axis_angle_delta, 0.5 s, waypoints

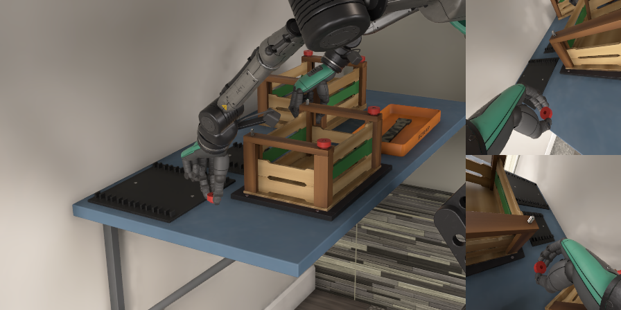R 552 -211 75, -1 0 -100, 76 65 -1, 19, tips 15 30 124, 24 65 125, 6 62 124, -9 40 59, -21 40 54. L 497 305 78, 0 1 -100, -79 61 0, 20, tips 15 -30 124, 24 -65 125, 6 -64 124, -10 -40 59, -21 -39 53. Base. Camera -285 1435 667, 51 -79 -35, -84 -54 -3

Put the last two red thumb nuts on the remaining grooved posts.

right position: 0.0 0.3 8.5; rotation: 0.02 0.00 1.00 16.4; gripper: 0.4; thumb: 0.1 1.2 -0.3; index: -0.1 -0.8 -0.2; middle: 0.0 -0.5 -0.2; ring: 0.0 0.1 -0.3; little: 0.0 0.1 -0.3
left position: 0.0 -0.4 8.5; rotation: 0.00 0.00 1.00 23.7; gripper: 0.4; thumb: 0.2 -1.4 -0.3; index: -0.1 0.8 -0.2; middle: 0.0 0.6 -0.2; ring: 0.0 -0.1 -0.3; little: 0.0 -0.1 -0.2
base: 0.0 0.0 0.0
